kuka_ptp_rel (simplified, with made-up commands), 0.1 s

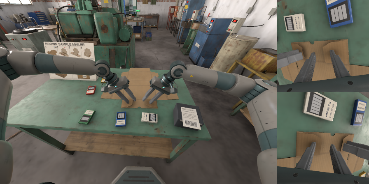R joints 81 41 -79 117 -87 69 -105, 534 -52 35, 1 49 -87, 1 87 49, 43. L joints 104 39 -109 116 106 -48 68, 534 56 34, -1 -49 -87, 1 87 -49, 42. Torso joints 553. Base. Head 1 43. Camera 137 1 483, 73 1 -69, 2 -100 0

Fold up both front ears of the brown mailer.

R: PTP_REL {A1 2.50, A2 -0.62, A3 0.00, A4 -0.11, A5 1.27, A6 3.03, A7 1.14}
R: GRIP(39.7)
L: PTP_REL {A1 2.56, A2 -0.52, A3 -0.14, A4 -0.12, A5 1.52, A6 -2.84, A7 0.52}
L: GRIP(39.4)
